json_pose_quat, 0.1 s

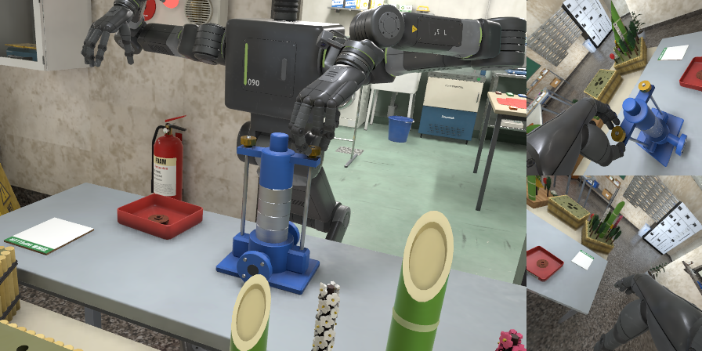R 291 -339 324, 0 0 -100, 100 0 0, 96, tips 15 -12 123, 21 106 124, 4 106 125, -13 107 122, -28 104 102. L 454 307 258, -1 0 -100, -93 37 1, 30, tips 15 -24 124, 23 -69 125, 6 -69 125, -10 -41 66, -22 -39 59. Base. Camera 1184 612 455, -83 -45 -31, -50 86 7
{"right": {"position": [0.291, -0.339, 0.324], "rotation": [0.000, 0.707, 0.707, 0.000], "gripper": 0.096, "thumb": [0.015, -0.012, 0.123], "index": [0.021, 0.106, 0.124], "middle": [0.004, 0.106, 0.125], "ring": [-0.013, 0.107, 0.122], "little": [-0.028, 0.104, 0.102]}, "left": {"position": [0.454, 0.307, 0.258], "rotation": [0.002, 0.561, -0.828, -0.002], "gripper": 0.030, "thumb": [0.015, -0.024, 0.124], "index": [0.023, -0.069, 0.125], "middle": [0.006, -0.069, 0.125], "ring": [-0.010, -0.041, 0.066], "little": [-0.022, -0.039, 0.059]}, "base": [0.000, 0.000, 0.000]}

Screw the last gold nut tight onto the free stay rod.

{"right": {"position": [0.291, -0.339, 0.323]}, "left": {"position": [0.455, 0.307, 0.257], "rotation": [0.002, 0.724, -0.690, -0.001], "thumb": [0.014, -0.024, 0.124], "ring": [-0.010, -0.041, 0.065], "little": [-0.022, -0.040, 0.059]}}
